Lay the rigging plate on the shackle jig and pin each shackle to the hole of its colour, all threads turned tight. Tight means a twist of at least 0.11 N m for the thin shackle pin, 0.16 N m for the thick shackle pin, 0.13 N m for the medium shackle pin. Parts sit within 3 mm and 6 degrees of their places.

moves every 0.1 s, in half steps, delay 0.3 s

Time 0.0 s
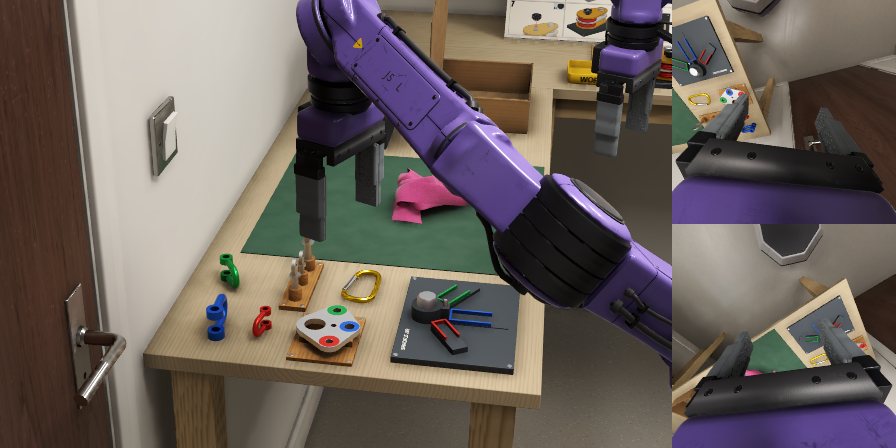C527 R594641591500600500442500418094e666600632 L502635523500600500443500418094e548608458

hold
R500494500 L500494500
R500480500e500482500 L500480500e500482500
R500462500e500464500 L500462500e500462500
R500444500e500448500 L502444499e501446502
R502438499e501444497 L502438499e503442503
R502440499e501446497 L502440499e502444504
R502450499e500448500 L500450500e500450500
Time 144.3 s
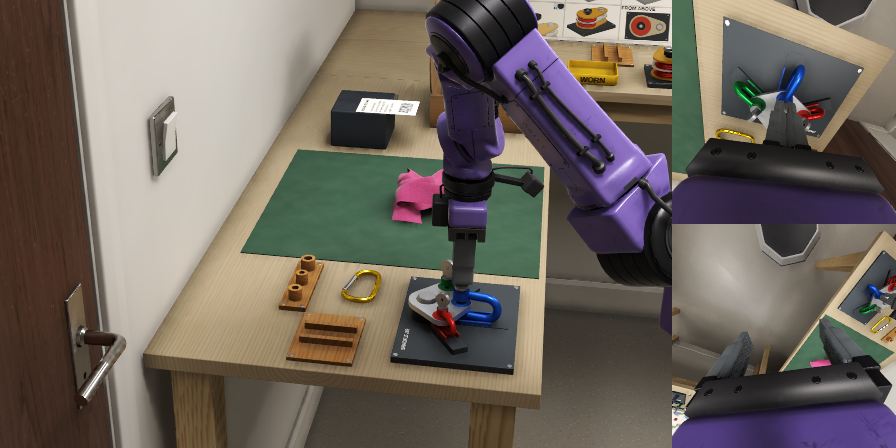C527 R629626613500600500411500453094e711584616 L544692590500600500472500404004e535585525

L498500501500636500500e455554478
L498500501500636500500
L498502501501636502500e466552482
L498502501501634502500
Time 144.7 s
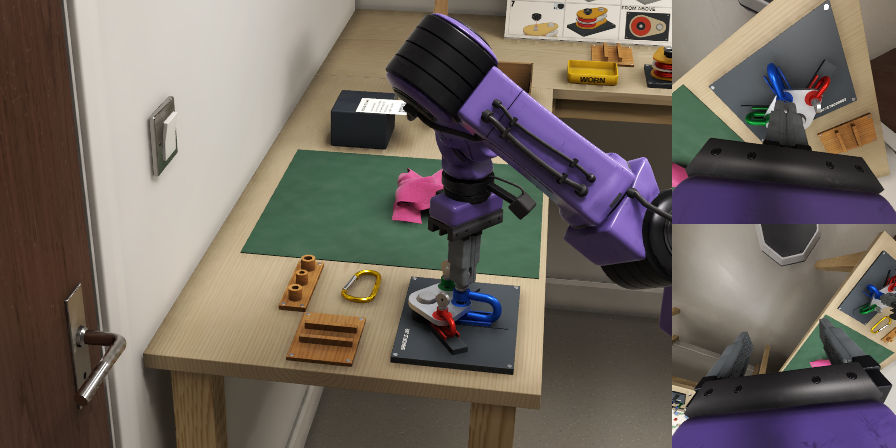C527 R629626613500600500412500453094e711584616 L544692590500600500415500447004e527592521

L498502501501636502500e472550486
L498500501501636502500
L498500501500636500500
L498500501502634499500
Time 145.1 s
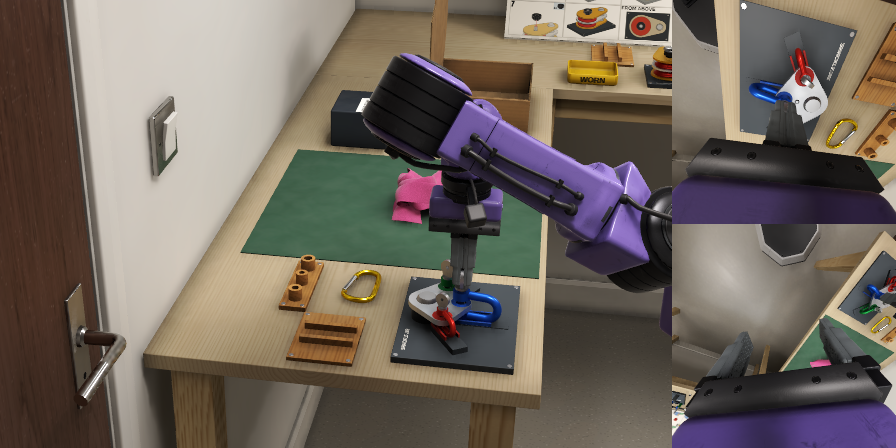C527 R629626613500600500412500453094e711584616 L544692590500600499407500537004e520603517

L500500500503636501500e485536491
L501500502503636501500
L501500502501636502500
L499502503500636500500e489530496
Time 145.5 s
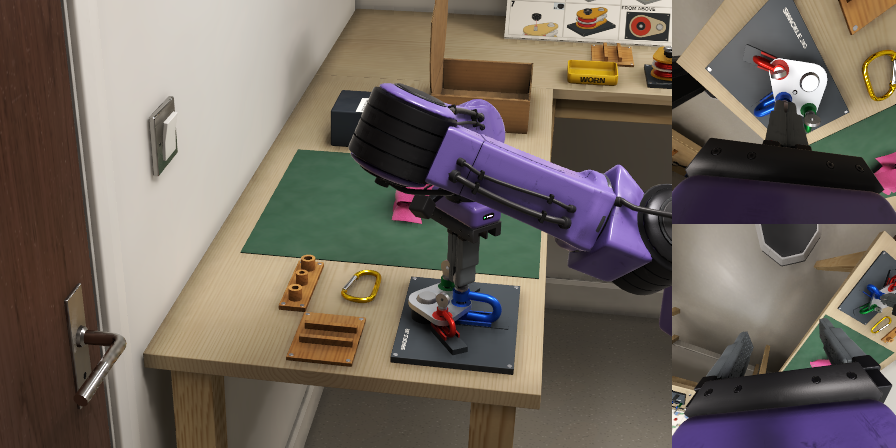C527 R629626613500600500412500453094e711584616 L544692590501600499455501589004e517608516

L501502502500636500500
L500500500502636499500
L500500500502636499500
L500500500502636499500e493530494
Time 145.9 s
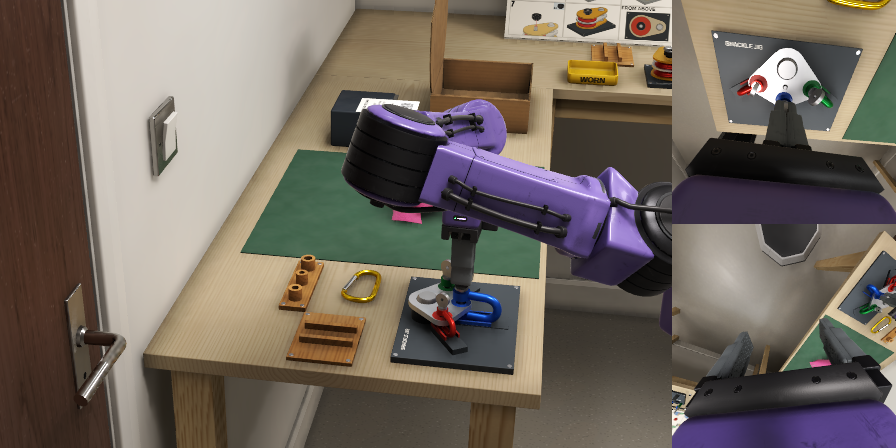C527 R629626613500600500412500453094e711584616 L544693590500600499536501593004e515613515

L501500502500636500500
L501500502500636500500
L501500502502628499500
L500500500502590499500
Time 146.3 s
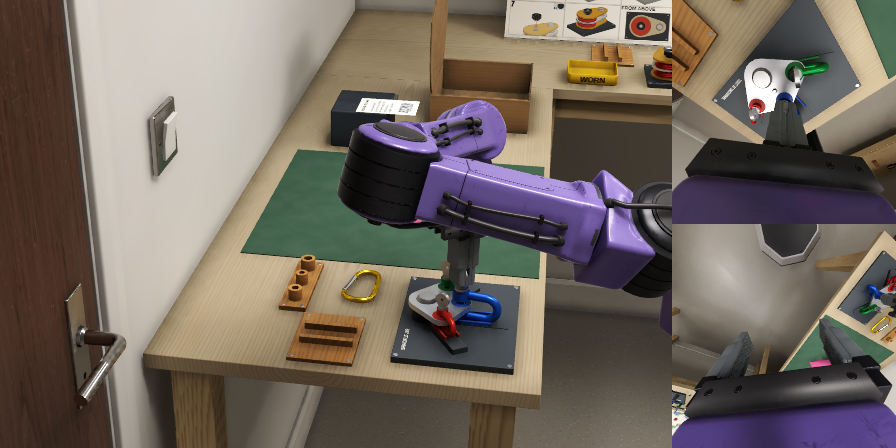C527 R629626613500600500412500453094e711584616 L544693590500600499597501525004e514619514

L500500500502544499531
hold
hold
hold
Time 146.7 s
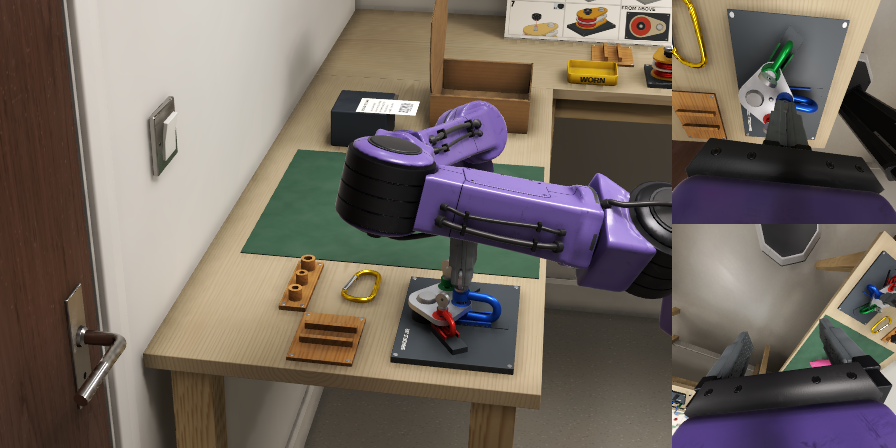C527 R629626613500600500412500453094e711584616 L544693590500600500594500466004e513621513

hold
hold
L500500500500450500500
L500500500500400500500e503488501
L500498500500362500500
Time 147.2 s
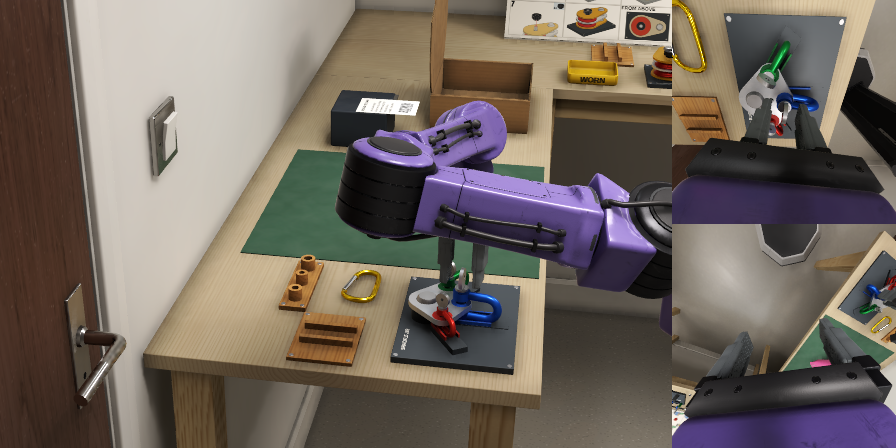C527 R629626613500600500411500453094e711584616 L544693590500600500594500466035e513621513

L502500499500356500500
L500498500500354500500e505478502
L500500500500354500500
L500500500500354500500
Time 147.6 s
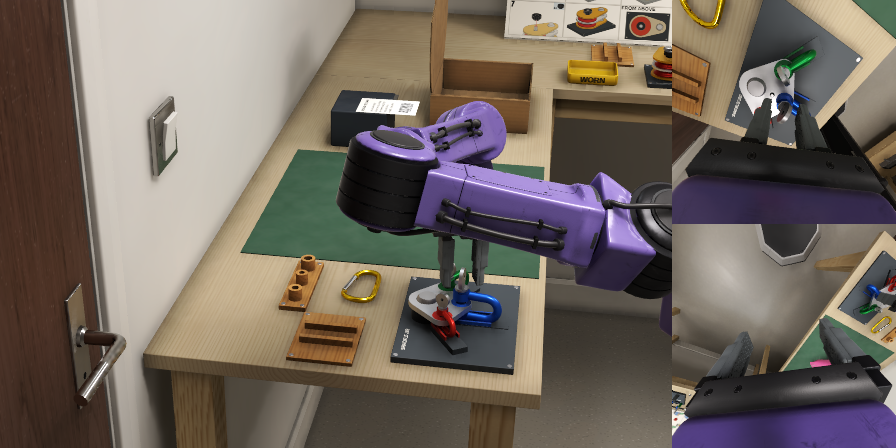C527 R629626613500600500412500453094e711584616 L544693590500600500594500534035e514618514

L500500500500354500500e508476508
L500500500500354500500
L500500500500352500500
L500500500500354500500e512468508
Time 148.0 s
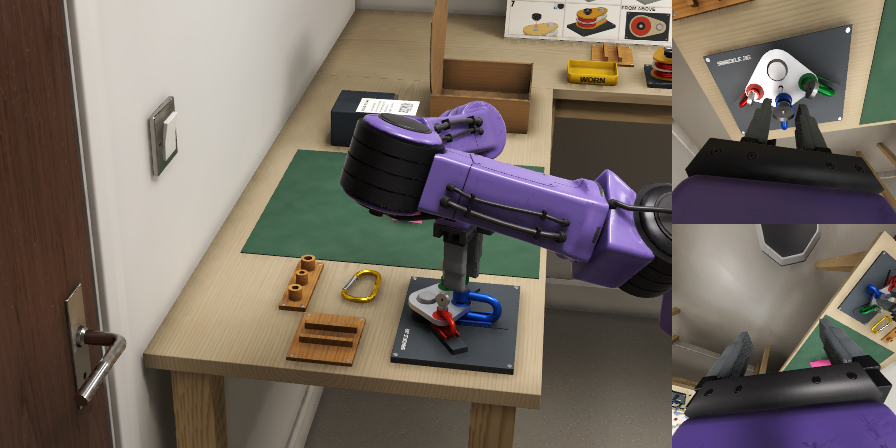C527 R628626613500600500411500453094e711584616 L544693590500600500532500595035e515614514

L500498500500354500500
L502498499500354500500
L500498500500354500500e520458511
L502500499500354500500
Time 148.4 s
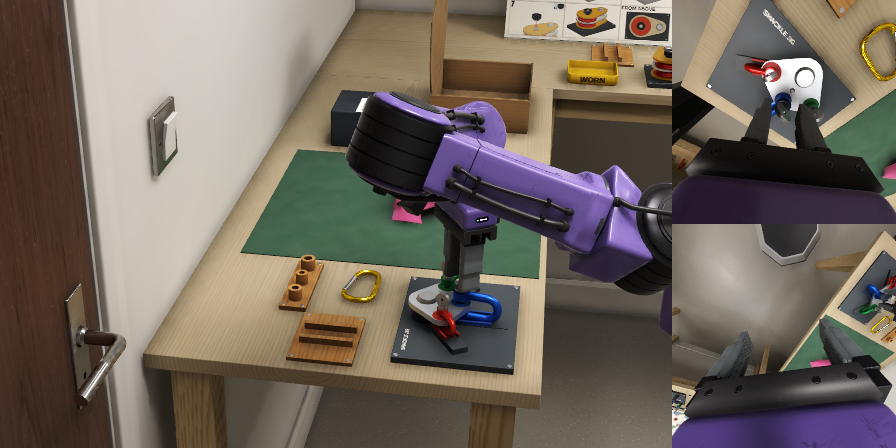C527 R629626613500600500411500453094e711584616 L544693590500600500455500589035e516610515

L500500500500354500500e526456515
L500500500500354500500
L500500500500354500500e534450518
L500498500500354500500
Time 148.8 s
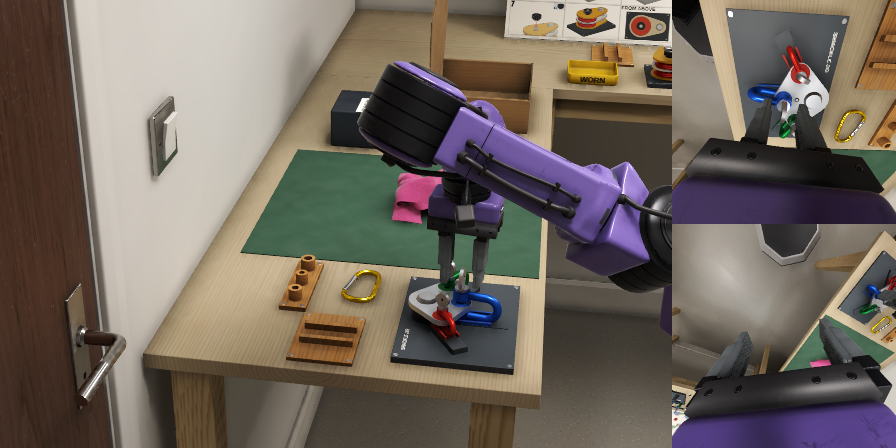C527 R629626613500600500411500453094e711584616 L544693590500600500402500521035e520603517

L500500500500354500500e543448523
L500498500500354500500
L500500500502354499500e554448529
L500500500502354499500
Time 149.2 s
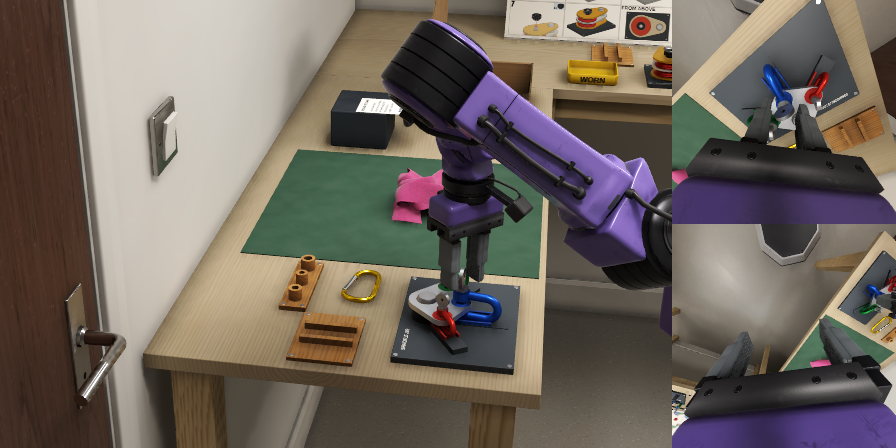C527 R629626613500600500411500453094e711584616 L544693590500600500431500428035e528591522

L500500500500354500500e565452533
L500498500500354500500
L500498500500362500500e567464534
L500498500500404500500
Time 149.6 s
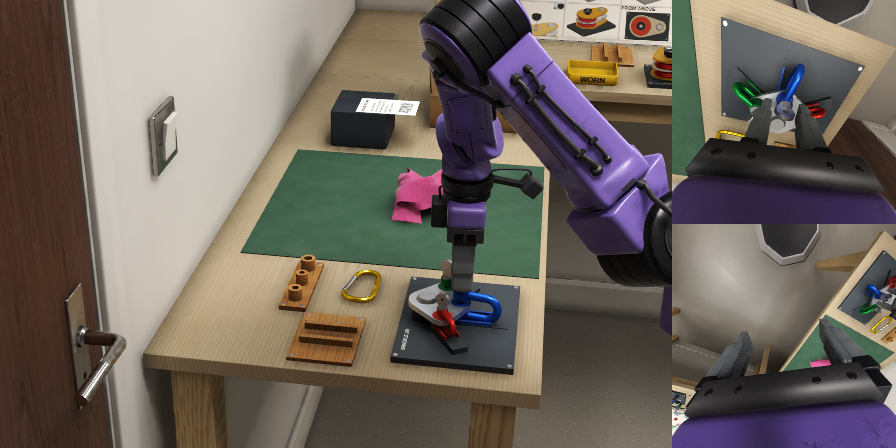C527 R629626613500600500411500453094e711584616 L544693590500600500502500400035e536584526

L500500500500452500465
hold
hold
hold
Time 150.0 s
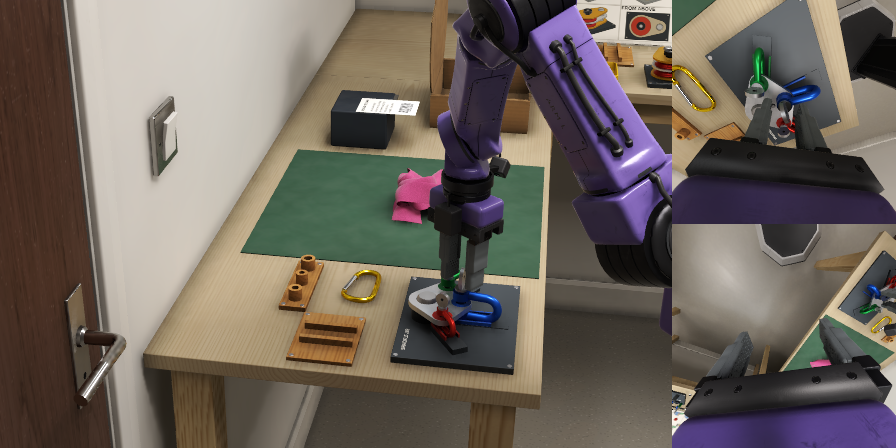C527 R629626613500600500411500453094e711584616 L544693590500600500570500428032e547577532

hold
hold
L500500500500548500500
L500500500500594500500e451524473
L500502500500630500500
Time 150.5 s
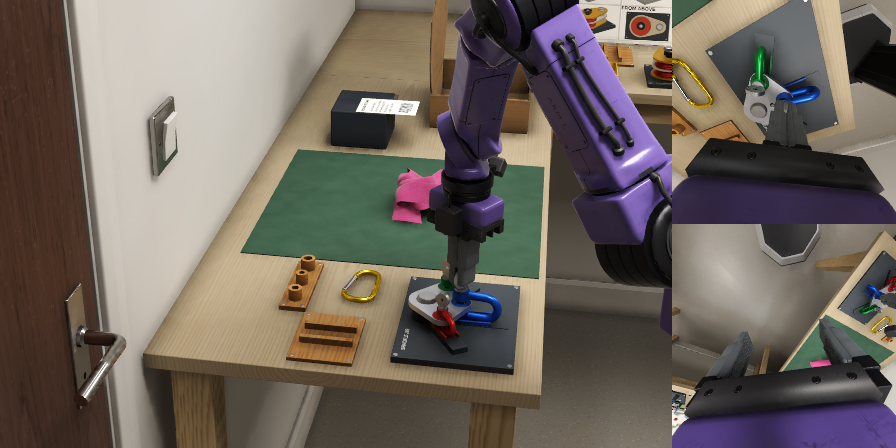C527 R629626613500600500412500453094e711584616 L544693590500600500571500430004e548577533

L500502500500634500500e429544461
L497502499502634499500
L498502501502636499500e435552465
L498500501500636500500e441554469
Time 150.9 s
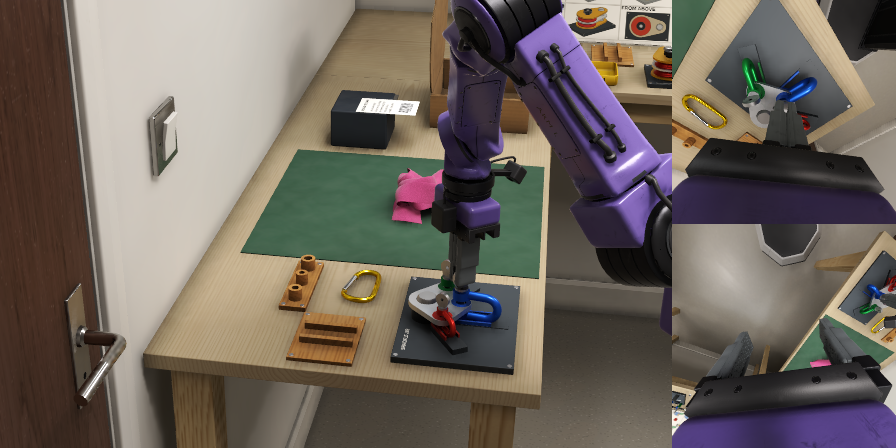C527 R629626613500600500412500453094e711584616 L544693590500600499534499406004e542580529

L498500501500636500500
L498500501500634500500e452554475
L498500501502634499500
L499500503500636500500e463552481
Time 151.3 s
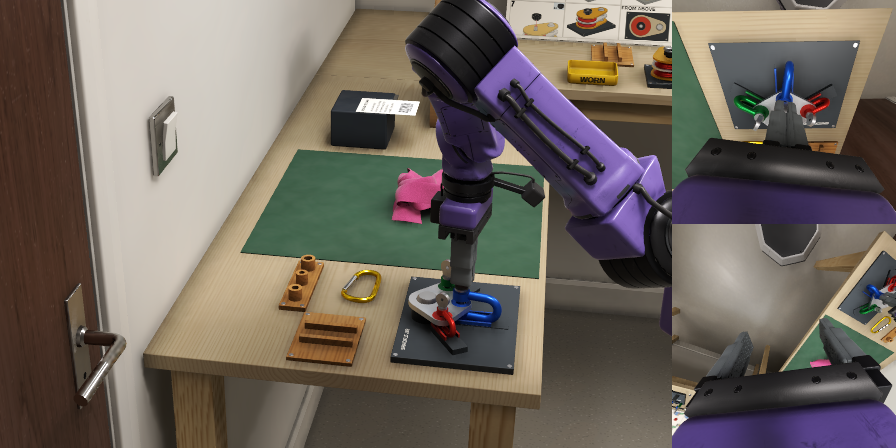C527 R629626613500600500411500453094e711584616 L544693590500600500453500412004e531588523

L499500503500636500500
L501502502501636502500
L500502500503636501500e475544483
L500502500502636499500
